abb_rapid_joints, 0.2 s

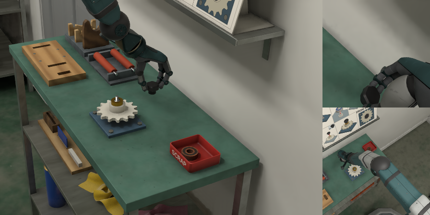R joints -8 85 65 -9 0, 724 107 72, 3 0 -100, 99 14 3, 30, tips 15 25 124, 24 71 125, 6 69 125. Torso joints 889. Camera 244 -1117 789, 33 79 -52, 93 -37 3
MoveAbsJ [-7.9,85.2,64.6,-8.5,0.0], vmax, fine, tool0;
g_MoveTo 30.4;
Set_thumb [15.0,24.6,124.1];
Set_index [23.8,70.7,125.4];
Set_middle [6.0,69.4,124.9];
Set_torso [889.4];

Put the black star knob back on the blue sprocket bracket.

MoveAbsJ [-7.2,75.9,78.9,-13.5,-0.1], vmax, fine, tool0;
g_MoveTo 15.0;
Set_thumb [17.0,47.6,117.1];
Set_index [21.8,57.7,122.3];
Set_middle [6.0,59.4,121.9];
